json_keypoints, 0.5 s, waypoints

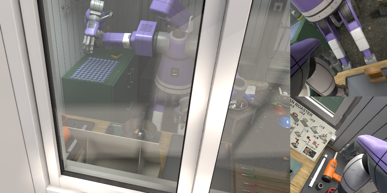R 284 -424 477, 0 0 -100, 100 0 0, 96, tips 15 -12 123, 21 106 124, 4 106 125, -13 107 122. L 363 94 131, -1 -1 -100, 95 32 -1, 29, tips 15 -25 125, 21 -69 126, 4 -68 126, -12 -69 121. Base. Camera 1697 146 1087, -84 -16 -51, -22 97 5
{"right": {"points": [284.1, -424.3, 596.7, 226.4, -423.9, 476.6, 342.4, -423.8, 476.9], "thumb": [14.9, -12.0, 123.1], "index": [21.1, 105.6, 124.2], "middle": [4.0, 106.3, 125.3], "ring": [-12.5, 106.7, 121.6]}, "left": {"points": [363.8, 95.2, 250.7, 386.2, 101.9, 130.5, 340.0, 86.5, 130.9], "thumb": [14.9, -24.9, 124.7], "index": [20.6, -68.8, 125.5], "middle": [4.0, -68.4, 125.8], "ring": [-12.2, -69.1, 121.3]}, "base": [0.0, 0.0, 0.000]}

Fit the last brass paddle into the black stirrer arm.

{"right": {"points": [283.8, -424.1, 596.9, 226.2, -423.7, 476.7, 342.2, -423.7, 477.1]}, "left": {"points": [340.4, 148.4, 238.6, 364.5, 149.1, 118.6, 315.5, 148.1, 118.7], "thumb": [15.1, -25.6, 124.8], "middle": [4.0, -68.5, 125.7], "ring": [-12.1, -69.2, 121.9]}, "base": [0.0, 0.1, 0.000]}
